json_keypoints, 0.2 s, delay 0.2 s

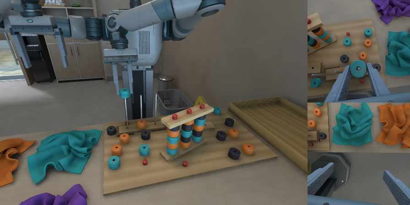R 434 -358 312, 0 0 -100, 0 -100 0, 128. L 492 -64 212, 40 6 -91, 13 -99 0, 41. Base. Camera 1102 -14 495, -87 10 -48, 11 99 2
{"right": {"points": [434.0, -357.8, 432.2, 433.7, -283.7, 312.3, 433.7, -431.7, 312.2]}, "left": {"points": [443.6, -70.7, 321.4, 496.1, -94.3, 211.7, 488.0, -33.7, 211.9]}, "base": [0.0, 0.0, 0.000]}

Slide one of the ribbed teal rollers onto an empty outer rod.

{"right": {"points": [433.6, -357.6, 432.3, 433.5, -283.7, 312.3, 433.4, -431.7, 312.4]}, "left": {"points": [443.8, -70.8, 312.6, 495.5, -89.5, 202.8, 488.7, -38.7, 202.9]}, "base": [0.1, -0.1, 0.000]}
